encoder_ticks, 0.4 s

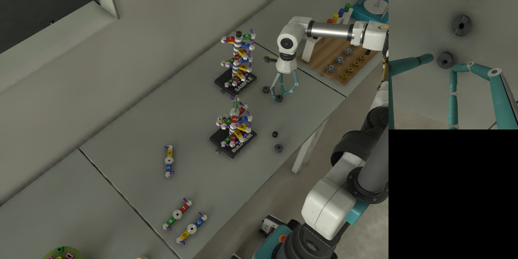R joints 89 75 -97 93 -90 83 -65, 466 -428 795, -11 1 -99, -12 -99 0, 28, tips 0 -47 200, 6 3 200, -6 3 199. Torso joints 291. Base. Camera 35 449 1936, 42 -35 -84, -70 -71 -6
3064,2903,945,3104,1024,2995,1303,28,0,-47,200,6,3,200,-6,3,199,291,0,0,2048

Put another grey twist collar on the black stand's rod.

3042,2896,939,3094,1018,2967,1301,27,0,-47,200,5,3,200,-6,3,199,291,0,0,2048
